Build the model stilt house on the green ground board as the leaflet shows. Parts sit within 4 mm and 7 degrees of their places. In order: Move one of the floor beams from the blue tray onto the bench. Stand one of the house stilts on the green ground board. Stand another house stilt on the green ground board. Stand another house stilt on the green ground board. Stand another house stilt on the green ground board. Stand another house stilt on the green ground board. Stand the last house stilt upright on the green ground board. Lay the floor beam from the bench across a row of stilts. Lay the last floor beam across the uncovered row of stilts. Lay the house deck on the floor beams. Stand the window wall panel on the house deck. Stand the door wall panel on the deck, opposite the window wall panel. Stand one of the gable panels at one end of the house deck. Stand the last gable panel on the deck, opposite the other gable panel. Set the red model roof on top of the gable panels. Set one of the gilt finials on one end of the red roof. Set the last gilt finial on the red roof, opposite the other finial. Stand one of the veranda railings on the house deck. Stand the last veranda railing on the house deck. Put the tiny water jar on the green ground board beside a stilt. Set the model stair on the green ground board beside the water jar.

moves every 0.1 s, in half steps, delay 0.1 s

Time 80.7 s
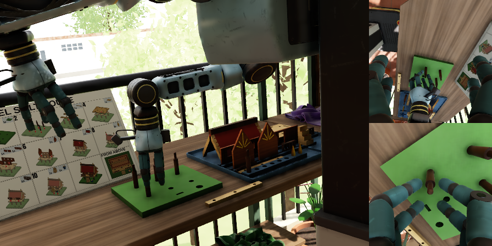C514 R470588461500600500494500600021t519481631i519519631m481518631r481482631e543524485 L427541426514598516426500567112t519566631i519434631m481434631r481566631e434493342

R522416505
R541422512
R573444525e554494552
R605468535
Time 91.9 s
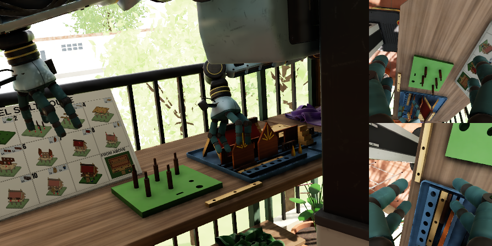C514 R524579485512587453433542561060t519462631i519538631m481537631r481462631e592515508 L427540426514598516426500567112t519566631i519434631m481434631r481566631e434493342

hold
R500510500
R500524500502500499500
R500546500
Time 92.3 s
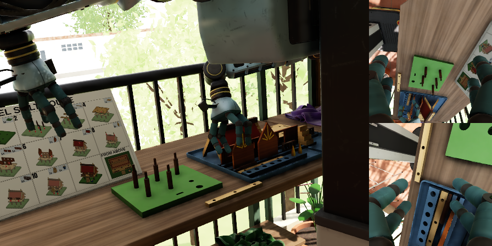C514 R524580485512587453433542561060t519462631i519538631m481537631r481462631e592515508 L427540426514598516426500567112t519566631i519434631m481434631r481566631e434493342

R502562499
R502562499
R502550499
R502532499
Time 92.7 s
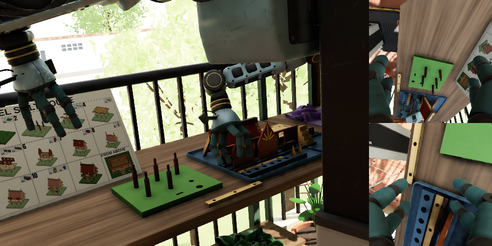C514 R524589485513587453433543561060t519462631i519538631m481538631r481462631e590518506 L427540426514598516426500567112t519566631i519434631m481434631r481566631e434493342

hold
R507506502
R509500505
R520500512
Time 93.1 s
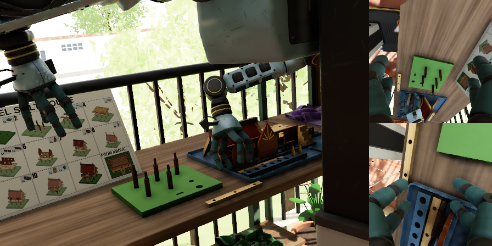C514 R524592485513588454433542561060t519462631i519538631m481538631r481462631e589519505 L427540426514598516426500567112t519566631i519434631m481434631r481566631e434493342

R528498518
R539500525
R546498527
R551500530
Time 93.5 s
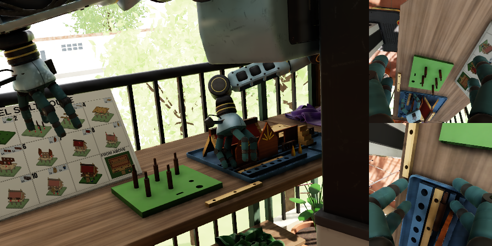C514 R529592488513588454433542561060t519462631i519538631m481538631r481462631e592518505 L427540426514598516426500567112t519566631i519434631m481434631r481566631e434493342

R551498530
R548500530
R543500527
R535500520
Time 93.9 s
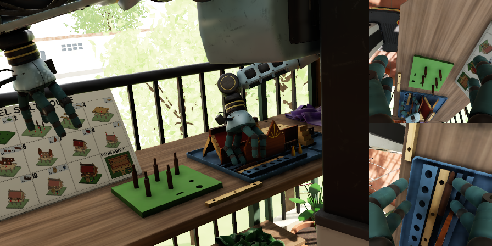C514 R536592493513588454433542561060t519462631i519538631m481538631r481462631e598515506 L427540426514598516426500567112t519566631i519434631m481434631r481566631e434493342

R524500514
R515498508
hold
hold
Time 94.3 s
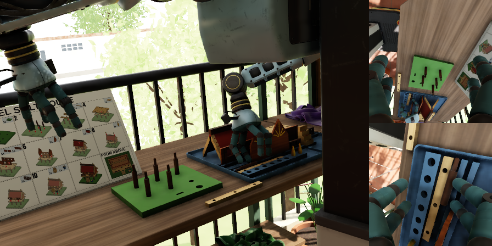C514 R540592495513588454433542561060t519462631i519538631m481538631r481462631e601513506 L427540426514598516426500567112t519566631i519434631m481434631r481566631e434493342

hold
R502500499
hold
R502498499
R502486499
R502468499
R502440499
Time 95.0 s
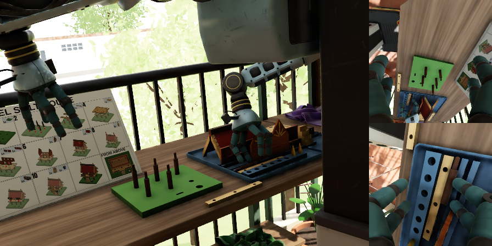C514 R540592495513588454433542561060t519462631i519538631m481538631r481462631e602513506 L427540426514598516426500567112t519566631i519434631m481434631r481566631e434493342

R502420499501500502500
R499422498507502502500
R496440498517506504500
R489464499535514507500
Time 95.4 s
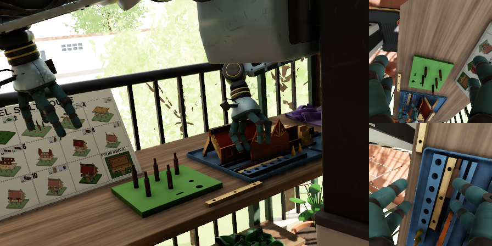C514 R540582495512588455433541562060t519462631i519538631m481538631r481462631e605509507 L427540426514598516426500567112t519566631i519434631m481434631r481566631e434493342

R485484497550520510500
R481504495560524513500
R479518497561526511500e506500498
R481522495550522510500
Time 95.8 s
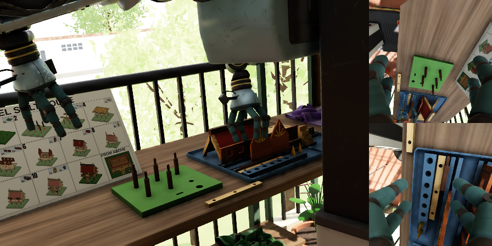C514 R538578496506597475438523575060t519462631i519538631m481538631r481462631e609505507 L427540426514598516426500567112t519566631i519434631m481434631r481566631e434493342

R485518497536516506500
R490512498522508505500
hold
hold
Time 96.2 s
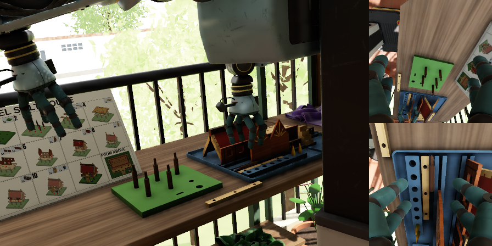C514 R534581496500600498445502584060t519462631i519538631m481538631r481462631e608507507 L427540426514598516426500567112t519566631i519434631m481434631r481566631e434493343

hold
hold
hold
hold
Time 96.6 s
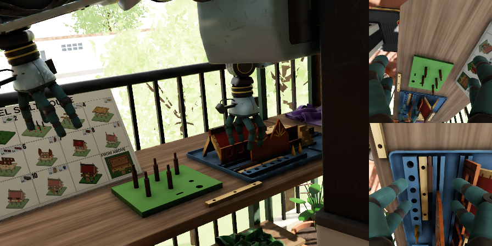C514 R534582496500600500445500584060t519462631i519538631m481538631r481462631e608507507 L427540426514598516426500567112t519566631i519434631m481434631r481566631e434493342

hold
hold
Ri500501500m500501500r500499500
Rt500494501i500506501m500506501r500494501
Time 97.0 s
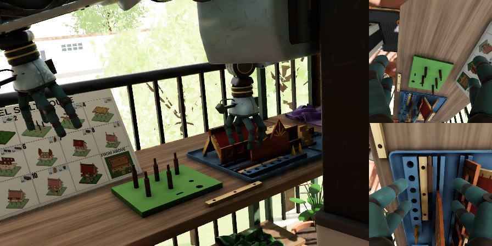C514 R534582496500600500445500584060t519462631i519538631m481538631r481462631e608507507 L427540426514598516426500567112t519566631i519434631m481434631r481566631e434493342

Rt500485502i500515502m500516502r500484502
Rt500477501i500523501m500524501r500476501
Rt500479499i500523499m500523499r500477499
Rt500486498
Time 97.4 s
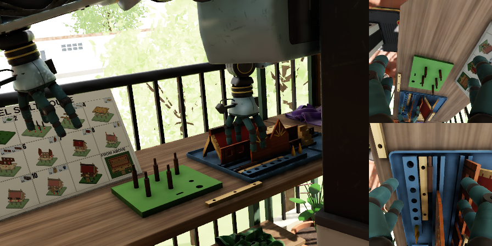C514 R534582496500600500445500584095t519444633i519554633m481555633r481445633e608507507 L427540426514598516426500567112t519566631i519434631m481434631r481566631e434493342

hold
hold
hold
Rt500509500i500492500m500492500r500508500
Rt500512500i500489500m500488500r500511500
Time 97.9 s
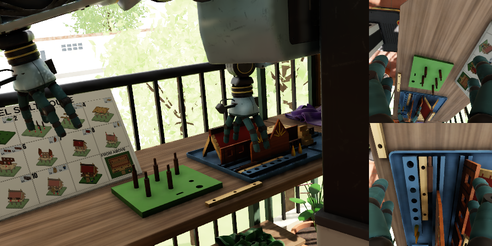C514 R534582496500600500445500584112t519434631i519565631m481565631r481435631e608507507 L427540426514598516426500567112t519566631i519434631m481434631r481566631e434493342

Rt500512500i500489500r500511500
Rt500511499i500490499m500490499r500510499
Rt500512498i500490499m500490499r500510499
Rt500512493i500489498m500489497r500511498
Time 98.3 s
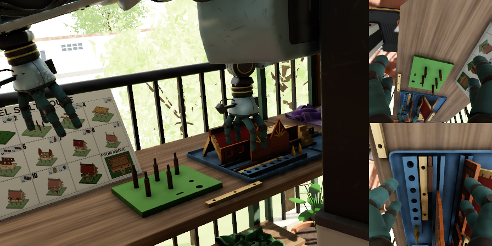C514 R534582496500600500445500584086t519450631i519552631m481552631r481448631e608507507 L427540426514598516426500567112t519566631i519434631m481434631r481566631e434493342

Rt500515485i500488490m500488489r500512490
Rt500515483i500485485m500484484r500515485
Rt500512486i500485483m500485483r500515483
Rt500509491i500488486m500488487r500512486
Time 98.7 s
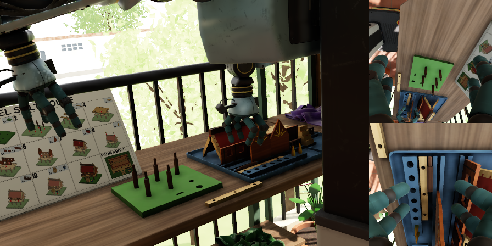C514 R534582496500600500445500584051t519469615i519536621m481535620r481464621e608507507 L427540426514598516426500567112t519566631i519434631m481434631r481566631e434493342

Rt500509495i500491490m500491491r500509490
Rt500506498i500491494m500491495r500509494
Rt500505500i500491498m500492498r500509498
Rt500502499i500498499m500498499r500502499
